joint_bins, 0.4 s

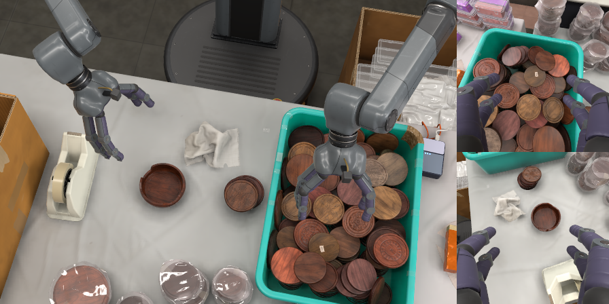R joints 82 58 -81 99 105 -68 51, 697 -177 171, 12 51 -85, 97 -24 -1, 138, tips 22 -78 176, 22 78 176, -22 78 176, -22 -78 176. L joints 95 56 -97 79 -107 60 -51, 815 337 184, 55 9 -83, 17 -99 1, 125, tips 22 72 176, 22 -72 176, -22 -72 176, -22 72 176. Torso joints 572. Camera 1348 177 1550, -42 -7 -91, -19 98 1

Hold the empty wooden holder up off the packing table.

93 160 121 171 83 245 202 231 128 128 128 128 128 128 128 128 128 128 128 128 128 128 128 127 128 128 128 211 128 128 128 128 128 128 128 128 128 128 128 128 128
